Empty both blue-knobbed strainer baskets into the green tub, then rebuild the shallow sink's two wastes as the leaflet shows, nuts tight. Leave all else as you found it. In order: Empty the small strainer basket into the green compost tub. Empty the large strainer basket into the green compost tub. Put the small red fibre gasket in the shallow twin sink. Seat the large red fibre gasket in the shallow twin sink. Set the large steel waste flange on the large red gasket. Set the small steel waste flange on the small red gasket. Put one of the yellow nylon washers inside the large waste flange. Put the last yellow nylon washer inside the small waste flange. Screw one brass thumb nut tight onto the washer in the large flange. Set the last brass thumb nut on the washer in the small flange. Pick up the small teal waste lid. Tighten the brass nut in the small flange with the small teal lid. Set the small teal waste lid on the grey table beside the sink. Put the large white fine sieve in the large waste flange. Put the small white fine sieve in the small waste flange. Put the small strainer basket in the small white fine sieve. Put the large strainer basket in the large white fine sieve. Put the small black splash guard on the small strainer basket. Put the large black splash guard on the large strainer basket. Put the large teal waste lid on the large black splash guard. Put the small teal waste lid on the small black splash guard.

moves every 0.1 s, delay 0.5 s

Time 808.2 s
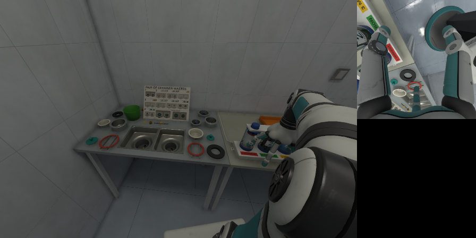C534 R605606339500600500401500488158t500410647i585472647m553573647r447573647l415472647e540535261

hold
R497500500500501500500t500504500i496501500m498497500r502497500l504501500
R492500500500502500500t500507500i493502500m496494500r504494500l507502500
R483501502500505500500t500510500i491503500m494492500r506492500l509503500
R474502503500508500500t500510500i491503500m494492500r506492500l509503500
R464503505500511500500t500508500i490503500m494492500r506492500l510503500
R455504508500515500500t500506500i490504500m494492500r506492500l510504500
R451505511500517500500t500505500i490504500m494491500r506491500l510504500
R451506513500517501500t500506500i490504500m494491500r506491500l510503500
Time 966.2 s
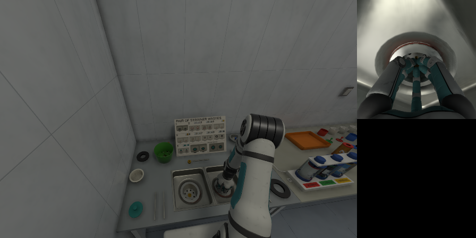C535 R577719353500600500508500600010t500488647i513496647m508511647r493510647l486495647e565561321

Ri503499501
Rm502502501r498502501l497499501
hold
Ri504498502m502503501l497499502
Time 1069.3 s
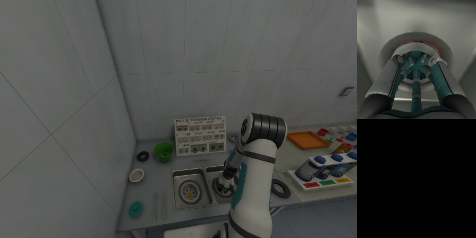C535 R577717353500600500420500560014t500486646i514496645m509512647r491512646l486495646e564559320

R501499499500453500500t498530477
R501501499500464500500t498530477
R500503499500482500500t498530477
R500504499500504500500t498530477
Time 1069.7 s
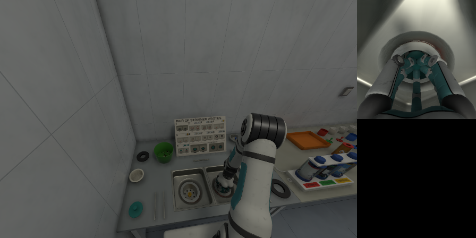C535 R577717353500600500401500485014t500486646i514496645m509512647r491512646l486495646e564559320

R500503499501526500500t498530477
R500503499501541500500t498530478i463513465
R500503499500549500500t498530478
R500503500500552501500t498530478
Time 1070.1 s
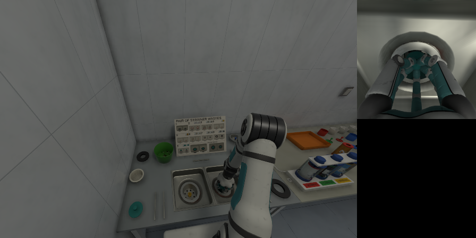C535 R577717353500600499432500427014t500486646i514496645m509512647r491512646l486495646e564559320

R500503500500553500500t498530478
R500503499500553500500t498530478
R500503499500553500500t498530478
R500503499500553500500t498530478
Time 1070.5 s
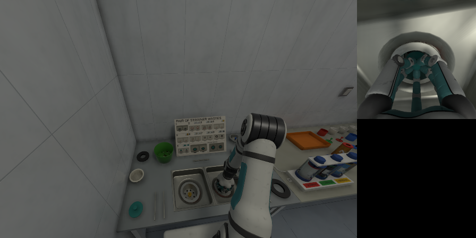C534 R577718353500600500413500450014t500486646i514496645m509512647r491512646l486495646e564559320

R500503499500553500500t498530478
R500503499500553500500t498530478
R500503499500553500500t498530478
R501503499500553500500t498530477
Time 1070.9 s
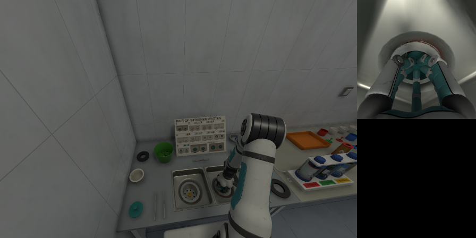C534 R577718353500600500403500525014t500485646i514496645m509512647r491512646l486495646e564559320

R501503499500553501500t498530477
R500503499500553501500t498530477
R500503499500553500500t498530478
R500503499500553500500t498530478
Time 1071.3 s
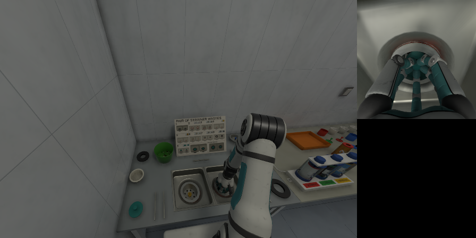C535 R577718353500600500449500586014t500485646i514496645m509512647r491512646l486496646e564559320

R500503498500553500500t498530477
R500504498500553500500t498530477
R499504499500553500500t498530478
R499504499500554500500t498530478
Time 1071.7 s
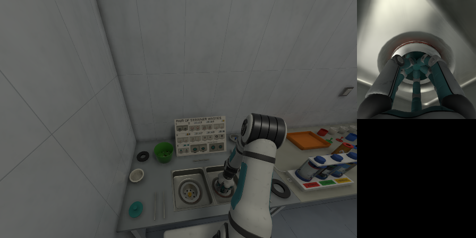C535 R577718353500600500516500599014t500485646i514496645m509512647r491512646l486496646e565560320

R500504499500554500500t498530478
R500504498500553501500t498530477
R500505498500553501500t498530477
R500505498500553500500t498530478
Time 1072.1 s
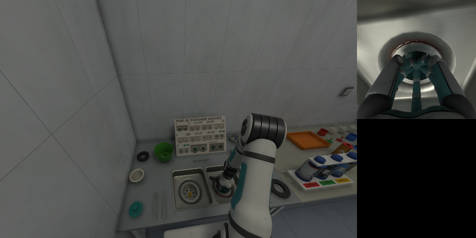C535 R577718353500600500581500559014t500486646i514496645m509512647r492512646l486496646e565559320

R500506499500553500500t498530477r524465460
R500506499500553500500t498530477
R500506498500552500500t500532475i462512463m474464459r524465462l540512462
R499507498500549500500
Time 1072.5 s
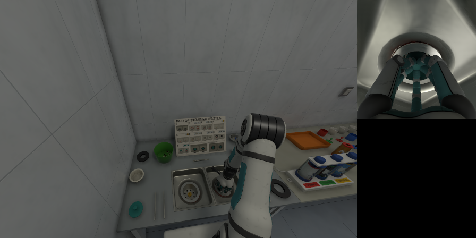C534 R577718354500600500597500474014t500486646i514496645m509512647r492512646l486496646e565560320

R499507498499541501500
R500507498499524501500
R500507498
R500507498500502500500
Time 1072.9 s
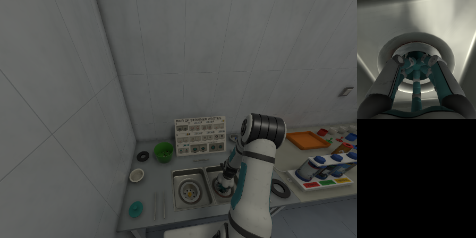C534 R578718354500600501550500413014t500485646i514496645m509512647r492512646l486496646e565560321

hold
hold
R500503498
R500497498
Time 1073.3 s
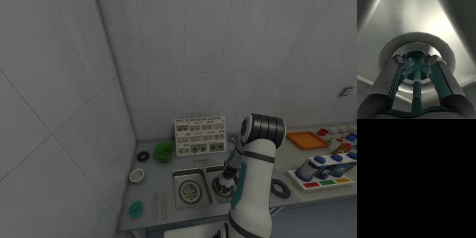C534 R577718354500600500497500400014t500486646i514494645m511511647r493513646l486497645e565560321

R500487498
R500475499
R499466498
R500463499
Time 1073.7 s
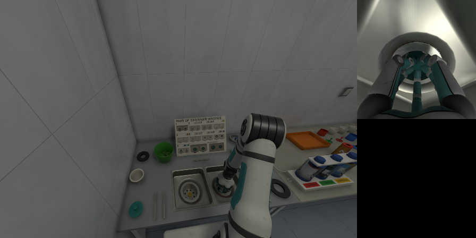C534 R578718354500600500496500400014t500486646i514494645m511511647r493513646l486497645e565560321

R500465500
R500470499
R500479499
R501488500
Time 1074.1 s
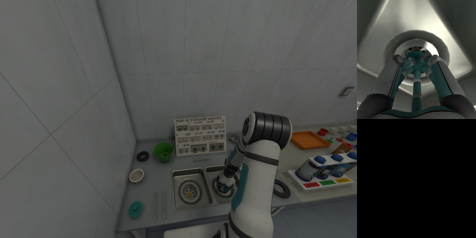C535 R577710353500600500496500400014t500486646i514494645m511511647r493513646l486497645e563556316

R501494500
hold
R500500499
hold
